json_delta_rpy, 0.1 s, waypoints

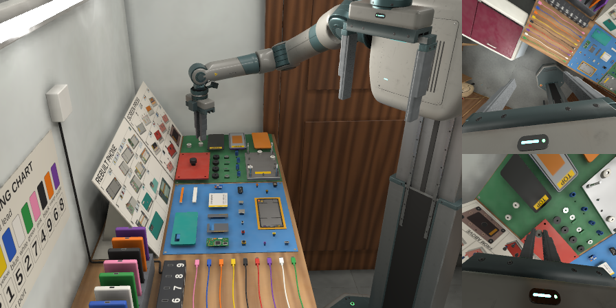R 264 -775 93, 1 -2 -100, -4 100 -2, 18. L 499 153 562, 0 0 -100, 0 -100 0, 128. Base. Camera 1152 576 843, -54 -70 -46, -79 62 -2

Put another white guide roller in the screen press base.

{"right": {"position": {"x": -12.1, "y": 39.5, "z": 2.3}, "rotation": {"roll": 0.9, "pitch": 0.3, "yaw": 0.4}, "grip": 0.00}, "left": {"position": {"x": 0.2, "y": -0.5, "z": 0.1}, "rotation": {"roll": 0.0, "pitch": -0.1, "yaw": 0.0}}, "base": {"forward": -0.1, "left": 0.2, "turn_left": 0.0}}
